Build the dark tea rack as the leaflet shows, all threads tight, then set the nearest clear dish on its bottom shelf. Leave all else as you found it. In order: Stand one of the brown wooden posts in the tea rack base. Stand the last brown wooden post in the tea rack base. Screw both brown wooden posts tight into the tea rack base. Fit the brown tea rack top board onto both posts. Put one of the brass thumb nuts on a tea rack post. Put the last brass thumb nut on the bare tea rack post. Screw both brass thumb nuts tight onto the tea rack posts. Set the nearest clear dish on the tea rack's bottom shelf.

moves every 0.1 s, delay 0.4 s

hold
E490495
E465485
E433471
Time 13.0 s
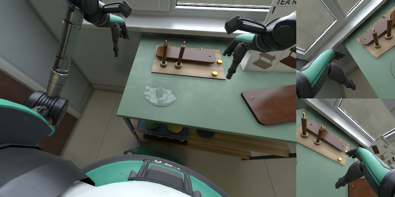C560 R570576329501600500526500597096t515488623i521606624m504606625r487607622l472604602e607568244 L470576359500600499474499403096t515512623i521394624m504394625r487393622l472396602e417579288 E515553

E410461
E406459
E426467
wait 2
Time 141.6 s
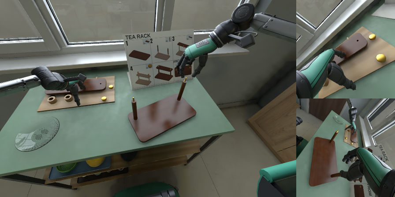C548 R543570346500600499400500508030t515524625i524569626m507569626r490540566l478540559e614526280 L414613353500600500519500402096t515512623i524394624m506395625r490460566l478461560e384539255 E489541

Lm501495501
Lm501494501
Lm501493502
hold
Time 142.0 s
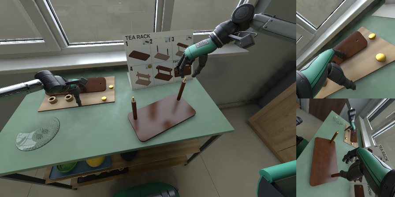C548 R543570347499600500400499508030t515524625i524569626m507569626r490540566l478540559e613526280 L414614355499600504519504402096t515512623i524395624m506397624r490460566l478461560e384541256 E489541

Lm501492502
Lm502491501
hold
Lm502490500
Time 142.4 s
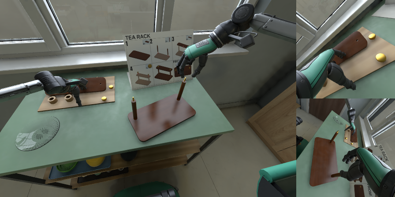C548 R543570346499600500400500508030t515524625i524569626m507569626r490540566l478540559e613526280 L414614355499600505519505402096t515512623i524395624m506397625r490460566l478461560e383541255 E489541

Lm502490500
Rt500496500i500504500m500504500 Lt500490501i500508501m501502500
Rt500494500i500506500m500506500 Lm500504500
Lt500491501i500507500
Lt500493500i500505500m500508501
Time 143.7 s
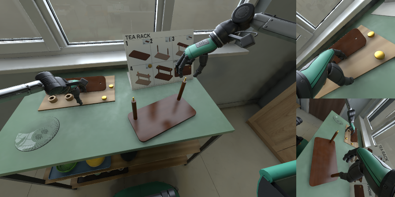C548 R543570346500600499400500508042t514518625i524575626m507575626r490540566l478540559e614526280 L414616354499600502519503402070t515493624i524411625m506407624r490460566l478461560e384541255 E489541

L503470500t500497500i500505500m500505500e498487499
L506462500t500497500i500505500m500505500e498486499
L509455500t500497500i500505500m500505500e498484498
L511450500t500497500i500505500m500505500e499483499
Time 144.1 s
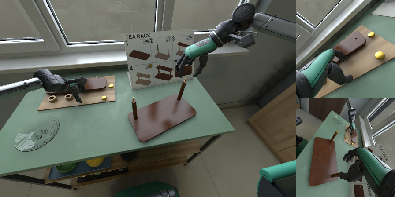C548 R543570346500600499400500508042t514518625i524575626m507575626r490540566l478540559e614526279 L414614353500600500519500402055t515486624i524418625m506415625r490460566l478461560e384540255 E489541

L513447500t500497500i500505500m500504500e500482500
L514447500t500497500i500505500m500504500e502482503
L521452499t500497500i500504500m500504500e504483505
L531459498t500497500i500504500m500504500
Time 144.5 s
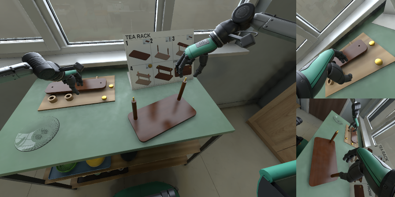C548 R543570346500600499400500508042t514518625i524575626m507575626r490540566l478540559e614526279 L417598354500600500519500402045t515483624i524424625m506421625r490460566l478461560e383534254 E489541

L542471495t500497500i500504500m500504500
L549485494t500497500i500504500m500504500
L552494493t500496500i500504500m500504500
L554498493i500504500m500504500e520494523
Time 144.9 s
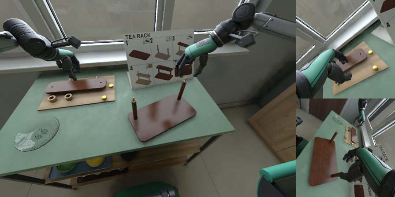C548 R543570346500600499400500508042t514518625i524575626m507575626r490540566l478540559e614526279 L424577354500600500519500402036t515479624i524430625m506426625r490460566l478461560e384527255 E489541

L554499493t500496500i500504500m500504500e522493523
L554499493t500496500i500505500m500504500e525494524
L552499492t500496500i500505500m500504500e527494523
L549499492500499500500t500496500i500505500m501504500e527494521
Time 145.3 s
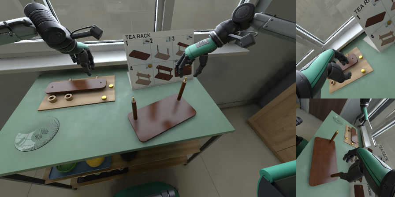C548 R543570346500600499400500508042t514518625i524575626m507575626r490540566l478540559e614526279 L444571351500600500519500402028t515476624i524435625m506431625r490460566l478461560e389524262 E489541

L539499494t500496500i500505500m501504500
L526500497t500496500i500505500m500504500
L513500499t500496500i500505500m500504500
L506500499t499496500i500505500m500504500
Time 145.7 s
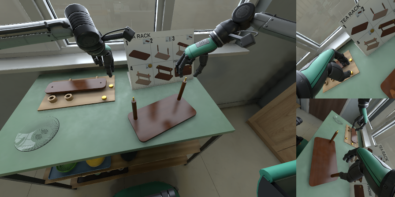C548 R543570346500600499400500508042t514518625i524575626m507575626r490540566l478540559e614526279 L465571348500600500519500402018t515471624i524440625m506436625r490460566l478461560e399521271 E489541

Lt499496500i500504500m500504500
L501499499t500496500m500505500
Lt500496500m500505500
Lt500496500m500505500
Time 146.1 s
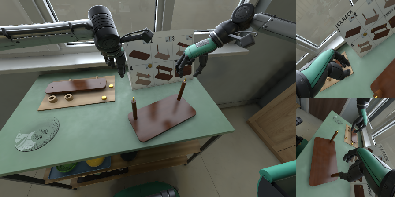C548 R543570346500600499400500508042t514518625i524575626m507575626r490540566l478540559e614526279 L475571347500600500520500402008t516466624i524446626m506441625r490460566l478461560e406520277 E489541

L500500500t500496500
Lt500496500
Lt501493498i499504499m499503499
L499500500t500497499i500501500m500500499r500500499l501500499
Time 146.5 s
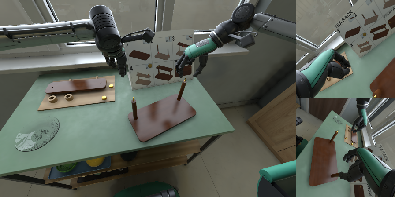C548 R543570346500600499400500508042t514518625i524575626m507575626r490540566l478540559e614526279 L475570347500600500520500402000t515462624i524449626m507447625r490460566l478461560e407520277 E489541

L497501501t499518503i503481504m501480504l501500500
L492503503t500543502i502457502m501455503r500499500
L487504505t500551498i502450498m500453501r500500501
L481506507500501500500i498467497
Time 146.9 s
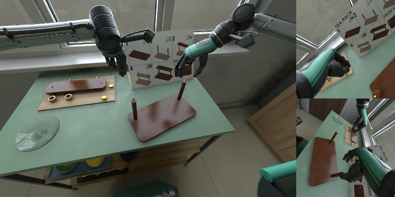C548 R543570346500600499400500508042t514518625i524575626m507575626r490540566l478540559e614526279 L475571347500600500520500402000t515458624i524449626m506449625r490460566l478461560e407520277 E489541

L475509509i497481495m499483496
L470511511i498491497
L468511512e486505490
L467511513e487504490
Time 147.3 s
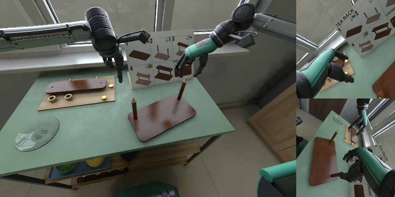C548 R543570346500600499400500508042t514518625i524575626m507575626r490540566l478540559e614526279 L472572348500600500520500402081t515501626i526407628m507405628r490460566l479461559e405521276 E489541

L467511513500501500500e488504490
L467511513
L467511512
L467512512
